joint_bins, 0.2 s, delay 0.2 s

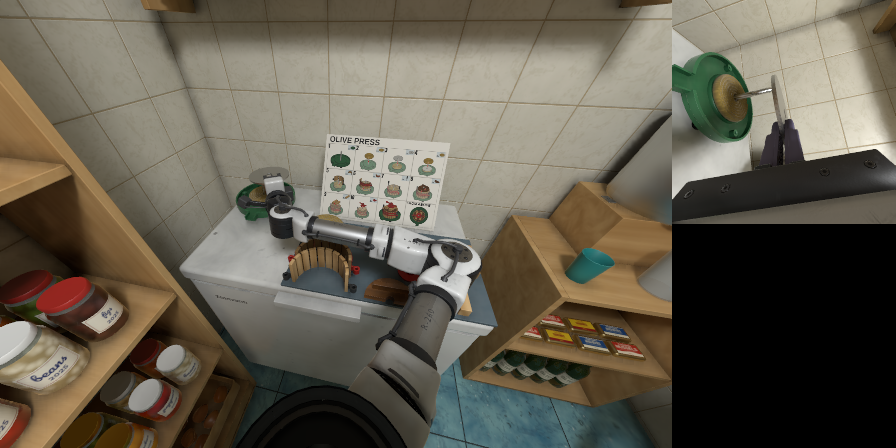R joints 52 86 -91 118 2 -54 -3, 886 99 194, 98 21 -7, 7 0 100, 5. Torso joints 598. Base. Head -8 41. Camera 254 -12 548, 75 -11 -65, -14 -99 0

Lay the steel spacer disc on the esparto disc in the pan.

110 126 130 95 121 144 131 1 129 128 128 128 128 128
